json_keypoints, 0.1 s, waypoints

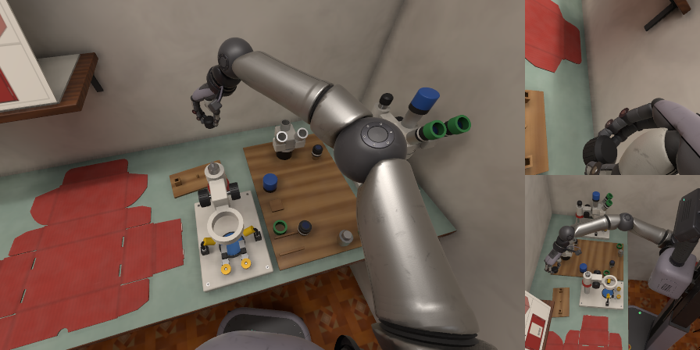R 570 185 203, 0 0 -100, 40 92 0, 23, tips 13 20 104, 20 55 105, 5 56 105, -9 36 47. Base. Camera 124 6 589, 59 5 -81, 8 -100 0
{"arm": {"points": [570.1, 185.0, 323.0, 561.3, 165.0, 203.1, 578.4, 204.6, 203.0], "thumb": [12.8, 20.0, 104.3], "index": [20.2, 55.2, 105.5], "middle": [5.2, 56.1, 105.1], "ring": [-8.6, 36.4, 46.6]}, "base": [0.0, 0.0, 0.000]}

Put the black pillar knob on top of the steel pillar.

{"arm": {"points": [523.5, 193.9, 367.7, 522.8, 179.8, 247.7, 524.1, 207.7, 247.6], "thumb": [14.0, 33.8, 101.1], "index": [18.7, 47.5, 103.4], "middle": [5.1, 50.1, 103.1], "ring": [-8.6, 35.6, 47.3]}, "base": [0.1, -0.1, 0.000]}
